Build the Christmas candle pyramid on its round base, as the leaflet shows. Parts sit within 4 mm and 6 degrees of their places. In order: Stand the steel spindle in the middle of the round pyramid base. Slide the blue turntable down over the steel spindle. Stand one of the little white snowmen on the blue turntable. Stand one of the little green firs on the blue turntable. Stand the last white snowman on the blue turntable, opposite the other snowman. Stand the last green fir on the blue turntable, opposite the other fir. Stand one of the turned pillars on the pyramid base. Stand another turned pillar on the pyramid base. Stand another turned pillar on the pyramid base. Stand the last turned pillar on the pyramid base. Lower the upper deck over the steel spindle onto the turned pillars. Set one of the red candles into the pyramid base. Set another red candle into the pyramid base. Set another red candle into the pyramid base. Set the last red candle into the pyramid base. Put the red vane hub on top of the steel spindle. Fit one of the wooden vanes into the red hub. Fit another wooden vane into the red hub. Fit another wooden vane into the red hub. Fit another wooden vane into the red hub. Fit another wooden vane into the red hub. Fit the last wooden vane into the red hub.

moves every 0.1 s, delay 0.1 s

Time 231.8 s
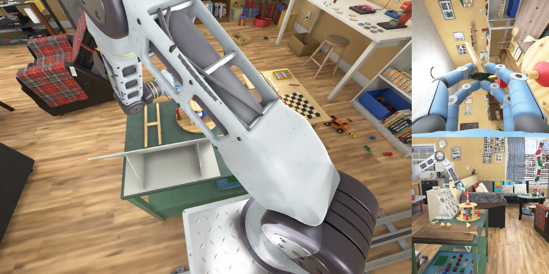C556 R485598392576502565497600500016t518483646i518515646m482507643r482493643e475515320

R496507502t500504499i500495499m500504502r500496502
R500504501t500503499i500496499m500505502r500495502
R501502500
hold
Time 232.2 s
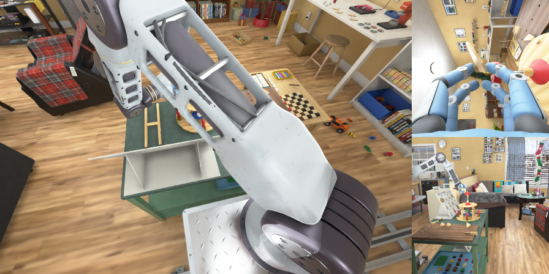C556 R483600393575500566500600499017t518483646i518516646m482511645r482489645e473519320

hold
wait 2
R500501500500498500500
R500503500500497501500
R501505500500497501500
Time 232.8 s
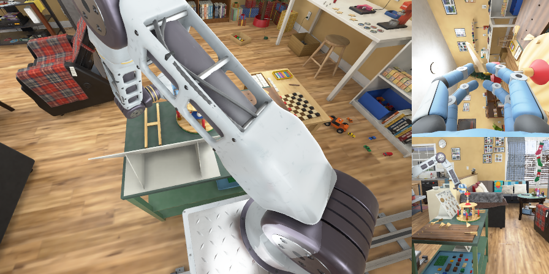C556 R483600393575500566500600499017t518483646i518516646m482512645r482488645e473519320

R501507500500497501500
R501507500
R500505500500499500500
hold
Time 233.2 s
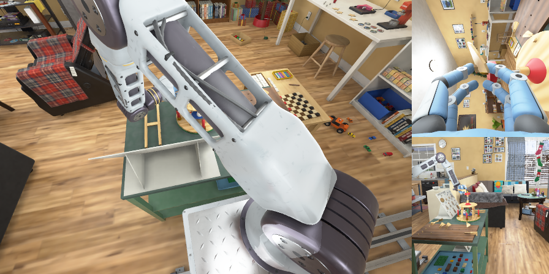C556 R483603393572501570499600499017t518483646i518516646m482512645r482488645e473519321

hold
hold
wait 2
R500496500
R500493500
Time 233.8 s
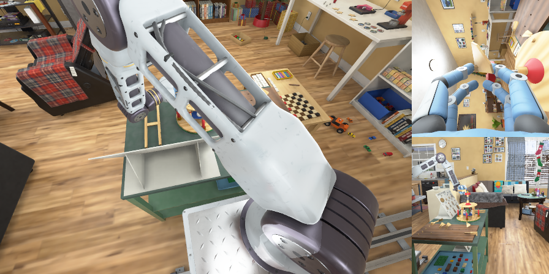C556 R483604393571501570499600499017t519483646i518516646m482512645r482488645e473520321

R500495500
hold
hold
hold
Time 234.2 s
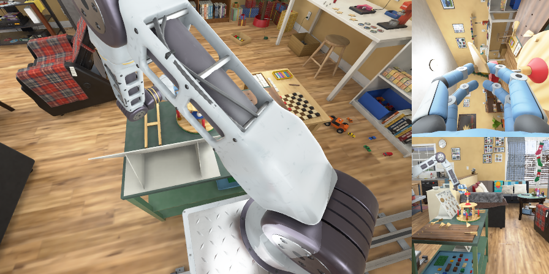C556 R483602393571501570499600499017t518483646i518516646m482512645r482488645e473518320

hold
R501499500499499500500
R501499500498498501500
R501501500497498501500
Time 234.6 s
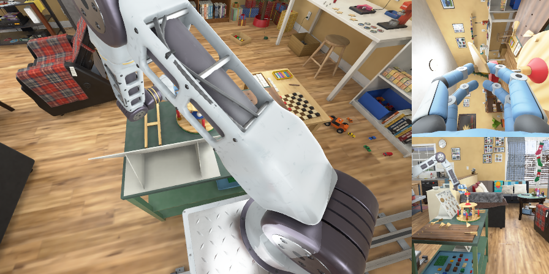C556 R483602393571502570499600499017t518483646i518516646m482512645r482488645e473518320

R501504500497498501500
R501504501
R500504501
R500503500
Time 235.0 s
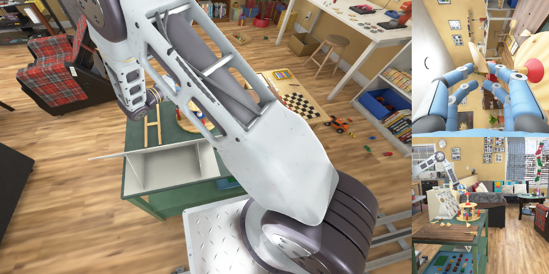C556 R484603393569505572498600495017t518483646i518516646m482512645r482488645e474516320

hold
hold
hold
hold
R500496500
